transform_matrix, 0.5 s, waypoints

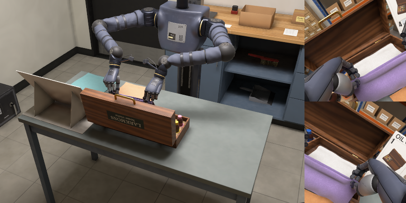R 616 -120 926, -1 17 -98, 100 8 1, 2, tips 16 42 123, 24 58 125, 6 59 125, -10 43 56, -22 41 51. L 602 74 926, 2 -17 -99, -100 -6 -1, 3, tips 16 -41 122, 23 -59 125, 6 -59 124, -10 -43 56, -22 -42 51. Base. Camera 1839 814 1885, -72 -42 -56, -49 87 -1
right matrix: -0.076 0.997 -0.005 0.616 0.982 0.076 0.175 -0.120 0.175 0.008 -0.985 0.926; gripper: 0.002; thumb: 0.016 0.042 0.123; index: 0.024 0.058 0.125; middle: 0.006 0.059 0.125; ring: -0.010 0.043 0.056; little: -0.022 0.041 0.051
left matrix: 0.057 -0.998 0.023 0.602 -0.984 -0.060 -0.170 0.074 0.171 -0.013 -0.985 0.926; gripper: 0.003; thumb: 0.016 -0.041 0.122; index: 0.023 -0.059 0.125; middle: 0.006 -0.059 0.124; ring: -0.010 -0.043 0.056; little: -0.022 -0.042 0.051
base: 0.000 0.000 0.000

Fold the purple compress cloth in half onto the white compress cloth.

right matrix: -0.075 0.997 0.015 0.650 0.981 0.071 0.179 -0.118 0.177 0.028 -0.984 0.906; gripper: 0.000; thumb: 0.017 0.057 0.117; index: 0.022 0.050 0.122; middle: 0.006 0.050 0.121; ring: -0.010 0.042 0.056; little: -0.021 0.041 0.051
left matrix: 0.056 -0.997 0.045 0.636 -0.983 -0.063 -0.174 0.075 0.176 -0.035 -0.984 0.906; gripper: 0.000; thumb: 0.017 -0.053 0.117; index: 0.022 -0.052 0.122; middle: 0.006 -0.053 0.121; little: -0.021 -0.042 0.051
base: 0.000 0.000 -0.001
